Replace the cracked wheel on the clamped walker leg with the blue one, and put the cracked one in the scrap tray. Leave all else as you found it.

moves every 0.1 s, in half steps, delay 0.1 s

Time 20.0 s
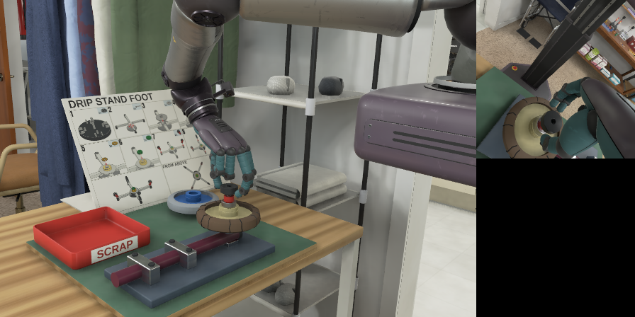C515 R501573476501600501569500427044t515517624i523577625m506577626r490540566l479540559e494486413

R501498503498634504500l500499501
R501498503498634504500
R502498501499634502500e512460539
R502498501499634502500
R502498501502634501500
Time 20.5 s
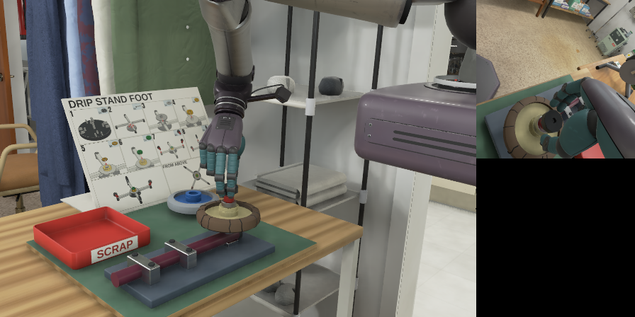C515 R500573476500600500472500404044t515517624i523577625m506577626r490540566l478539560e497478428

R504498502502634501500e508452490
R504498500500632500500
R503498499499632502500
R503498499501632503500e505448446
R504498500502632501500
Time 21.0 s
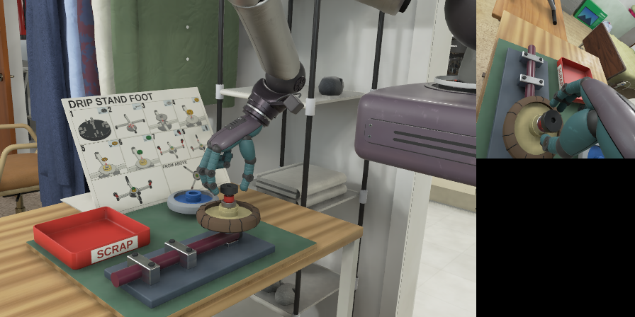C515 R500573476500600500403500477044t515517624i523577625m506577626r490540566l478539560e499467426

R504498500500632500500e507452414
R503498499500632500500
R503498499501630498500e518458397
R503498499503630499500
R502498501503632499500
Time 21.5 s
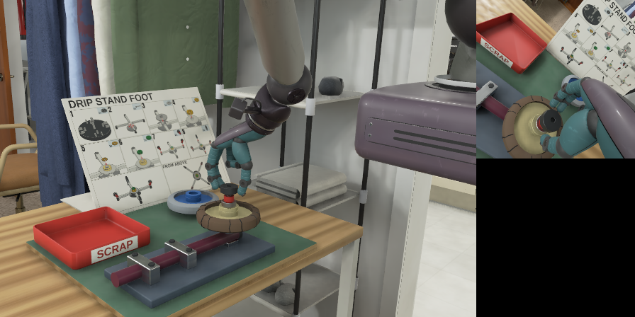C515 R501573477500600499431500572044t515517624i523577625m506577626r490540566l478539560e501455409

R500498500503632499500
R499500497500632500500
R498500495500632500500
R498500495501632498500e488526493
R497498497501632498500
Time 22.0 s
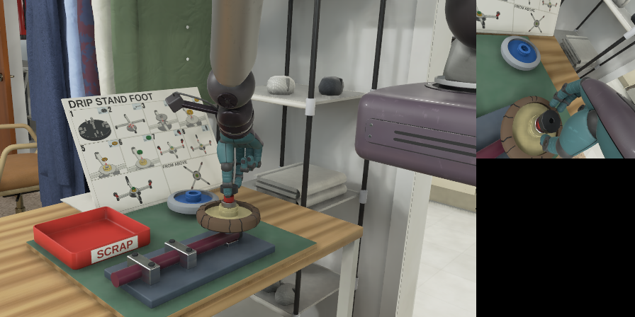C515 R501573477499600500527500596044t515517624i523577625m506577626r490540566l478539560e505452395

R497498501501630498500
R499498502498630499500
R499498502498630499500
R499498502498632499500
R498498504500632500500
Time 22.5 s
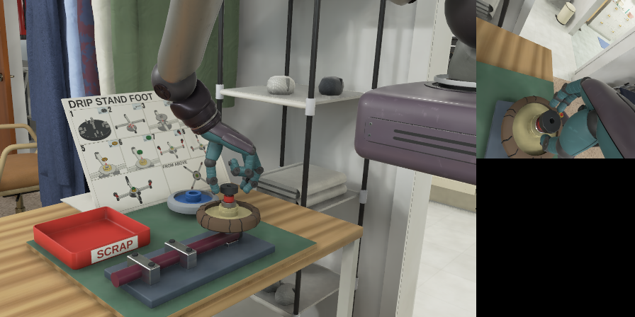C515 R501573476500600500597500525044t515517624i523577625m506577626r490540566l478539560e500460404

R498498504500632500500
R500498504499630502500
R500498504497630501500
R500498504497606501500
R500498504497564501500
